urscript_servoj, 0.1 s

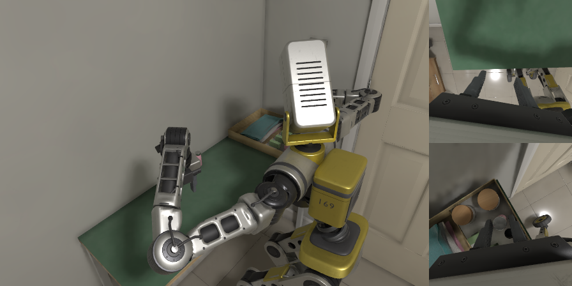R joints 86 107 -87 125 -106 103 -50, 233 -509 88, -15 -33 -93, -92 39 1, 35. L joints 104 74 -68 126 113 -112 38, 307 288 243, 8 -3 -100, -33 -94 0, 61. Torso joints 292. Base. Camera -216 758 886, 52 -64 -56, -80 -60 -6
servoj([1.5008, 1.8612, -1.5260, 2.1864, -1.8440, 1.7891, -0.8697]) # right
rq_move(174) # right
servoj([1.8224, 1.2933, -1.1822, 2.2041, 1.9762, -1.9557, 0.6688]) # left
rq_move(113) # left
set_torso([0.292])
set_base([0.000, 0.000, 0.0000])

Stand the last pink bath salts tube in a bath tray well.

servoj([1.5087, 1.8570, -1.5026, 2.1881, -1.8286, 1.8159, -0.8713]) # right
